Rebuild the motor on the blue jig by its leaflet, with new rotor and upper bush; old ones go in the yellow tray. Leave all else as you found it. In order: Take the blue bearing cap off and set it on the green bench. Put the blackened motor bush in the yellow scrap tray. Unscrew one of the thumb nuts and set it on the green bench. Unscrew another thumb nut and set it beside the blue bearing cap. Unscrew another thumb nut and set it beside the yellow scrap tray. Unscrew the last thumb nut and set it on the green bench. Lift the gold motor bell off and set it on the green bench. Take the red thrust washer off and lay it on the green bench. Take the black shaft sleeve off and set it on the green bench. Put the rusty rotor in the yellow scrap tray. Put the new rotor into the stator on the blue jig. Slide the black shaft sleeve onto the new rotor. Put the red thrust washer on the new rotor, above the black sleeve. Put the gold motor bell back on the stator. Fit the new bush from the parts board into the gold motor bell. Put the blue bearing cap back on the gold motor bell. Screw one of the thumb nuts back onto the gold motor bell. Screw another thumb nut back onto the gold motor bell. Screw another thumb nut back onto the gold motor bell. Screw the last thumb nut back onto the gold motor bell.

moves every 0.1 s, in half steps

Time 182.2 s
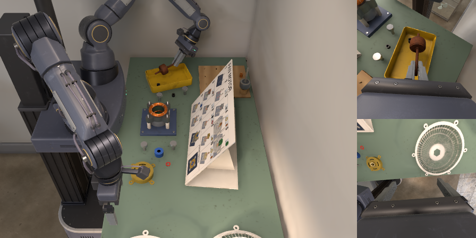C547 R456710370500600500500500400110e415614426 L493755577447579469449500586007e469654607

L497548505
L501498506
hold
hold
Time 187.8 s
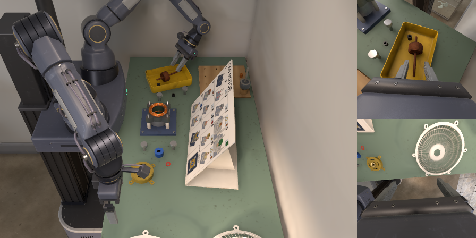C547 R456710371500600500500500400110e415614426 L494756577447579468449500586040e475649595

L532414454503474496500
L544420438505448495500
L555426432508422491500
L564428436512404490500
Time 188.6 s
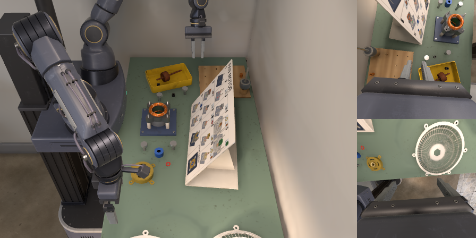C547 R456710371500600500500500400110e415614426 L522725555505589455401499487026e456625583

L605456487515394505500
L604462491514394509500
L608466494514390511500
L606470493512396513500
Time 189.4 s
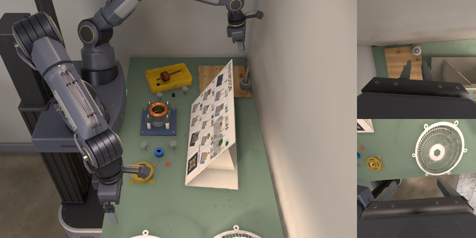C547 R456710371500600500500500400110e415614426 L567716548525597496485500401026e476637549

L538556492500496500500
L515566497e527538487
L500552500
L497534504
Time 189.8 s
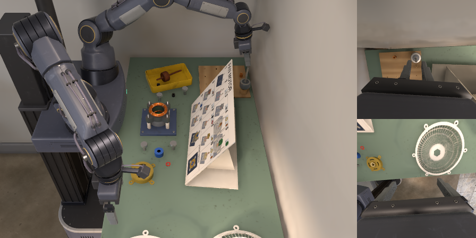C547 R456710371500600500500500400110e415614426 L572728547525597497487500401026e483646546

L497516504
hold
hold
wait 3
L499498504
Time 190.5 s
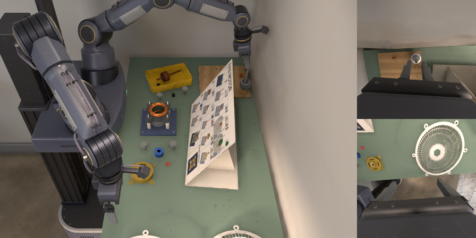C547 R456710371500600500500500400110e415614426 L572730547525597497487500401026e483647546

hold
L497500504
hold
L498498502
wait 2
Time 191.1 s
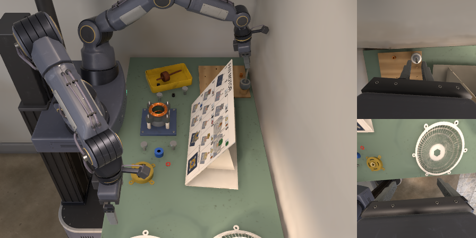C547 R456710371500600500500500400110e415614426 L572730547525597497487500401026e484647546

hold
hold
L502512500
L506530499
L504546499
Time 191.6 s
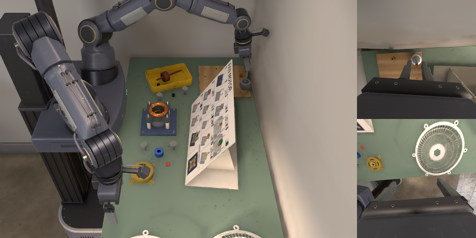C547 R456710371500600500500500400110e415614426 L574734547525597497487500401026e485649546

L500552500
L498542502
L498526502
L498512502
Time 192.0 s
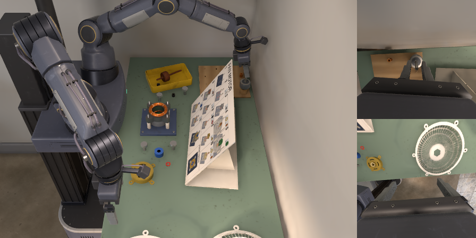C547 R456710371500600500500500400110e415614426 L574743547525597497487500401026e487653546

hold
L498498502
hold
L498498502500502500474
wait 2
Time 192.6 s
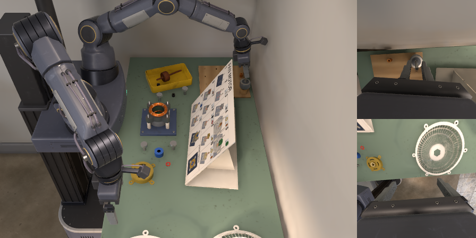C547 R456710371500600500500500400110e415614426 L574743547525597497486500401026e487653546

hold
hold
hold
hold
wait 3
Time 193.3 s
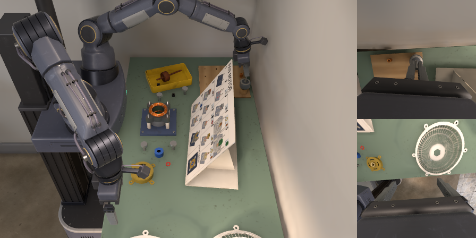C547 R456710371500600500500500400110e415614426 L574743547525597496486500401008e487653546

L498484502
L498466502
L498448502
L498432502500498498500
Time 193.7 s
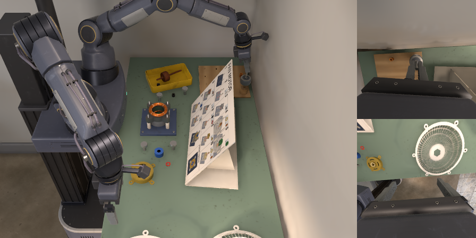C547 R456710371500600500500500400110e415614426 L573735547525597497486500401008e486650546

L496414501
L489402502
L465416499498498500500
L439440498498496500500
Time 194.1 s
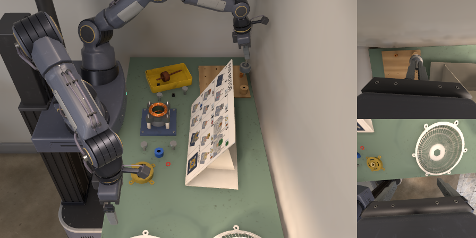C547 R456710371500600500500500400110e415614426 L569718546526597497488500401008e480641547

L406466493500496500500e427424487
L384486490500496500500
L373494484500496500500
L374496478500496502500
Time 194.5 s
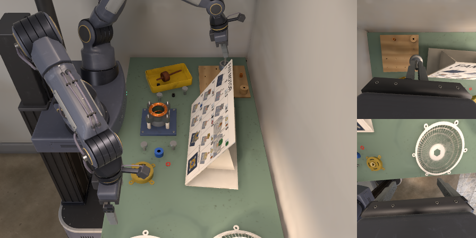C547 R456710371500600500500500400110e415614426 L544715543527596498491500400008e461624546

L377498471500496502500
L379498465500494502500
L381498455500494502500e413464486
L380498447500494500500
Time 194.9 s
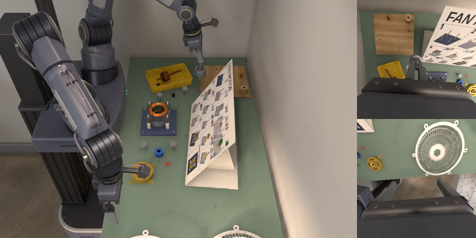C547 R456710371500600500500500400110e415614426 L518715534526597498495500400008e442614545

L390496440
L393498435500496502500
L398498430
L400498422500498500500
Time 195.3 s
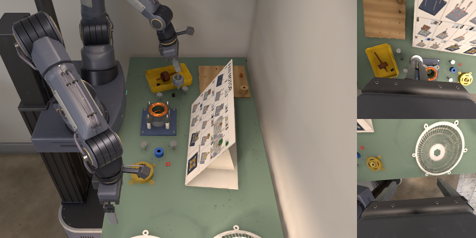C547 R456710371500600500500500400110e415614426 L496715520526597499497500400008e424611542

L406496419500498500500
L416498421500498500500
L436506436500498500500
L452514453
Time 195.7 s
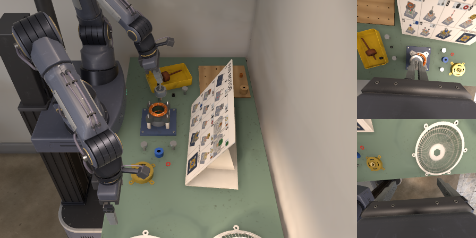C547 R456710371500600500500500400110e415614426 L480717504526597500499500400008e412611536

L473520474
L490520490
L498512500
hold
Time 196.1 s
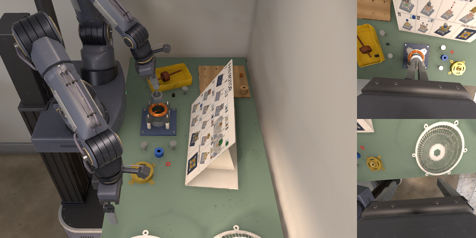C547 R456710371500600500500500400110e415614426 L477721502526597500499500400008e411612532

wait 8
L500498502
hold
hold
L498496502
L498498502
L500510500
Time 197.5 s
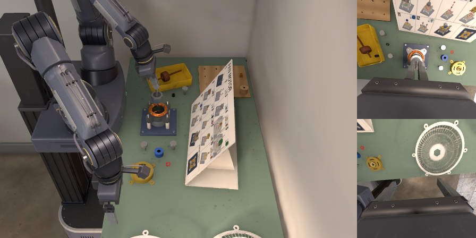C547 R456710371500600500500500400110e415614426 L477721501526597500499500400008e411612532

L502528500500498500500
L502546502
L500556502
L498548502
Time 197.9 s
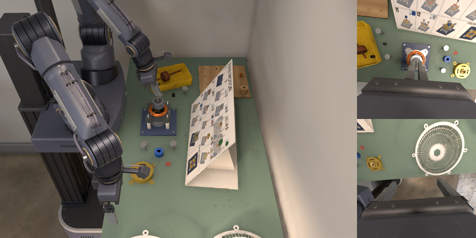C547 R456710371500600500500500400110e415614426 L478730501526597500500500400008e416615524

L498536502
L497522504
L497516504
hold
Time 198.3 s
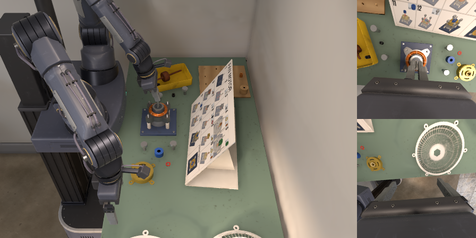C547 R456710371500600500500500400110e415614426 L478737501526597500500500400008e420617520

hold
hold
L500508502
L500520502
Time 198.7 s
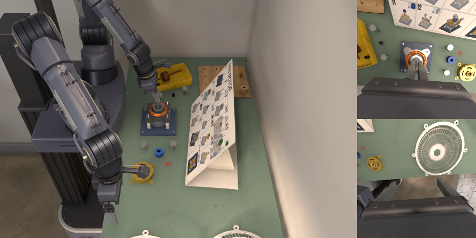C547 R456710371500600500500500400110e415614426 L478738501526597500500500400008e421618519

L500522502
L500516502
hold
hold
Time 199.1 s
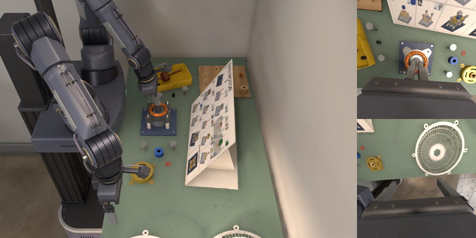C547 R456710371500600500500500400110e415614426 L478742501526597500500500400008e424619517

hold
L500500502500500500518
hold
hold
hold
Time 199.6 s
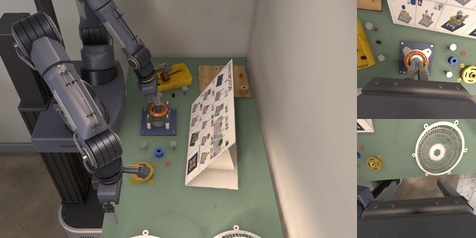C547 R456710371500600500500500400110e415614426 L478742501525597500500500400008e424619517

hold
hold
L498500502
hold
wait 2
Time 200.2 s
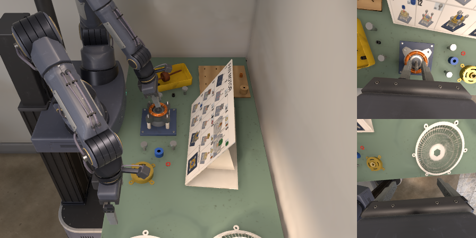C547 R456710371500600500500500400110e415614426 L478742501525597500500500400026e424619517

L498480502
L500460502
L501434506e455478538
L501424513500500500497
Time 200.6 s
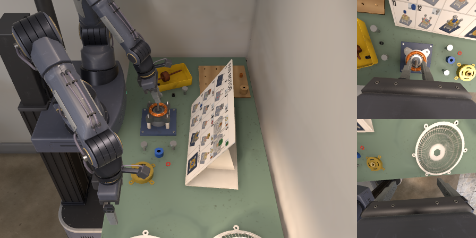C547 R456710371500600500500500400110e415614426 L478734502526597500500500400026e419616522

L508444530499500504500
L517478555501500506500
L528520583502500511500
L534550601501500515500
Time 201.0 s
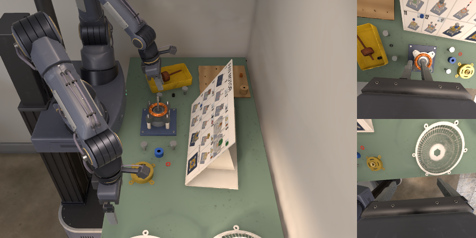C547 R456710371500600500500500400110e415614426 L482729512521598500499500400023e422613532

L538564612500500518500
L536566612500500520500
L532572603500500518500
L526582589501500515500
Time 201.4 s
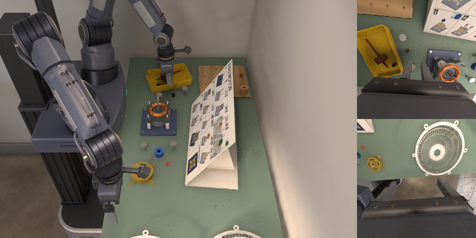C547 R456710371500600500500500400110e415614426 L490744535507600500499500400023e447617541

L515586558500500510500
L505582527498498508500
L500562510
L500536502500500500500
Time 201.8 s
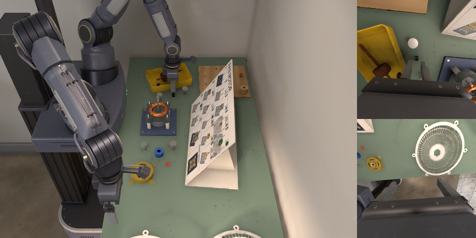C547 R456710371500600500500500400110e415614426 L492761543500600500500500400023e466628544

L498516500
L498504502500500500500
hold
hold
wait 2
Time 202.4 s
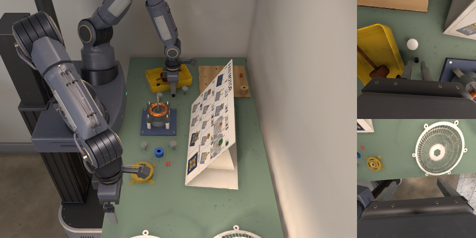C547 R456710371500600500500500400110e415614426 L492763543500600500499500400023e468630544

hold
L498514502
L498530502
L498532502
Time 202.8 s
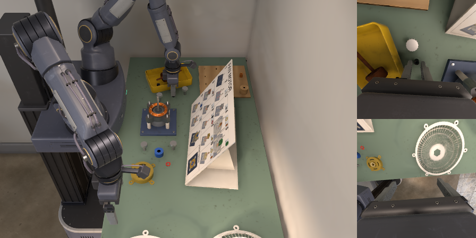C547 R456710371500600500500500400110e415614426 L492767543500600500499500400023e471632543

L498524502
L498514502
hold
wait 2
L498498502500500500477
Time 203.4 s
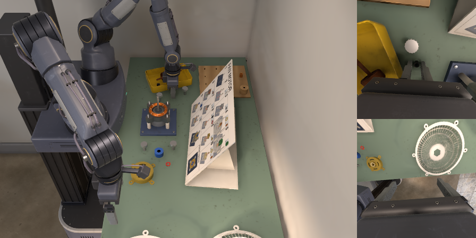C547 R456710371500600500500500400110e415614426 L492770543500600500499500400023e474635543

hold
hold
L500500502
hold
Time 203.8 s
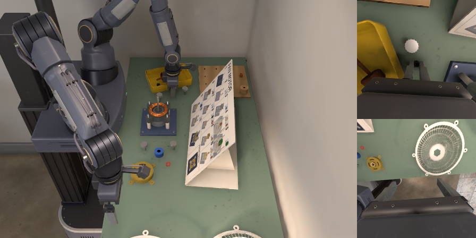C547 R456710371500600500500500400110e415614426 L492770543500600500499500400014e474635543

hold
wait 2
L498482502
L498458498
L491426484
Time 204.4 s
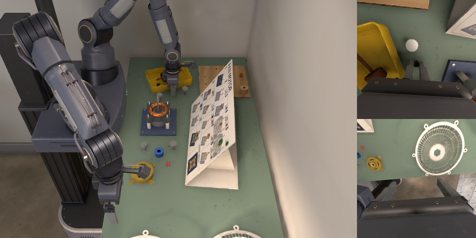C547 R456710371500600500500500400110e415614426 L492765543500600500499500400014e470632543

L483406464
L475404436
L467412413
L461416400e397462456
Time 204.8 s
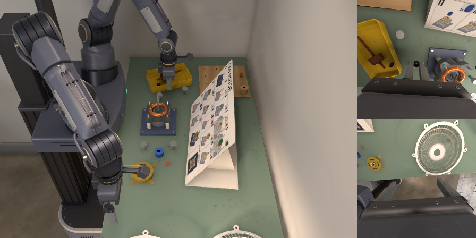C547 R456710371500600500500500400110e415614426 L487746529500600500499500400014e449619538

L461420400
L463424402
L465432413
L471454433
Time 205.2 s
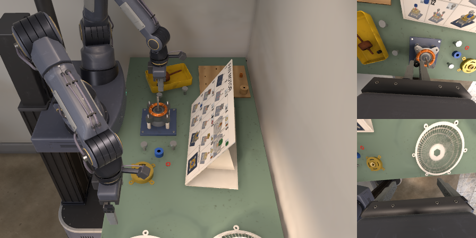C547 R456710371500600500500500400110e415614426 L480730509500600500499500400014e431614532

L480474449
L488498471
L494516489
hold
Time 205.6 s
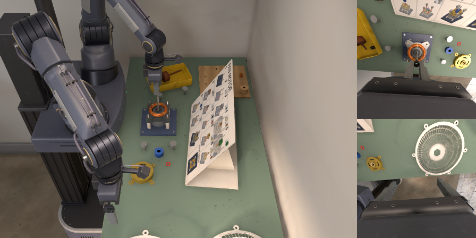C547 R456710371500600500500500400110e415614426 L477728501500600500499500400014e429614529

L498504502
hold
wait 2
L500500502
hold
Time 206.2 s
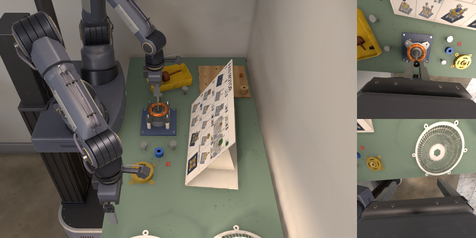C547 R456710371500600500500500400110e415614426 L477729501500600500499500400014e429615529

hold
hold
L498508502
L500518502
L499520504
